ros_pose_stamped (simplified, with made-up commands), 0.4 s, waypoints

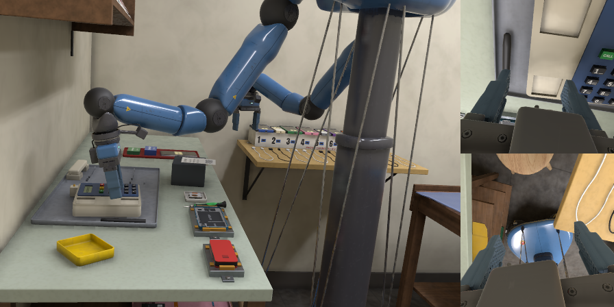R 567 -66 136, 0 0 -100, 0 -100 0, 94. L 75 694 77, -9 -20 -98, 90 -43 1, 69. Base. Camera -1040 1138 441, 80 -57 -21, -56 -82 8
right_pose: {position: {x: 0.5668, y: -0.0665, z: 0.1365}, orientation: {x: -1.000, y: 0.000, z: 0.000, w: 0.001}}
right_gripper: {position: 0.0940}
left_pose: {position: {x: 0.0749, y: 0.6935, z: 0.0769}, orientation: {x: 0.840, y: 0.531, z: -0.089, w: 0.060}}
left_gripper: {position: 0.0694}
base: {forward: 0.0000, left: 0.0000, turn_left: 0.000}

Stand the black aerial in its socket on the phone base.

right_pose: {position: {x: 0.5673, y: -0.0656, z: 0.1359}, orientation: {x: -1.000, y: 0.000, z: 0.000, w: 0.000}}
left_pose: {position: {x: 0.0115, y: 0.7080, z: 0.0505}, orientation: {x: 0.840, y: 0.515, z: -0.146, w: 0.089}}
left_gripper: {position: 0.0534}
base: {forward: 0.0001, left: 0.0001, turn_left: 0.000}
